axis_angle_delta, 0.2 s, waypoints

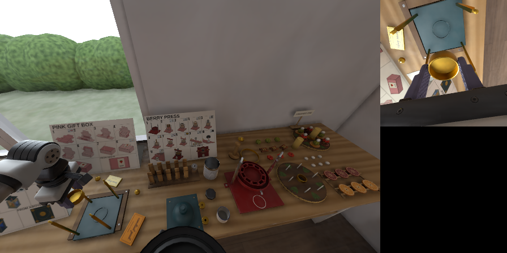R 493 367 209, 0 16 -99, -100 -4 0, 49. Base. Head -7 39. Camera 255 -10 674, 77 -9 -63, -12 -99 0

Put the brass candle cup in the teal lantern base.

position: 0.0 0.1 -5.5; rotation: 0.78 -0.31 -0.54 0.3; gripper: 3.9
base: 0.0 0.0 0.0
head: -0.1 0.0
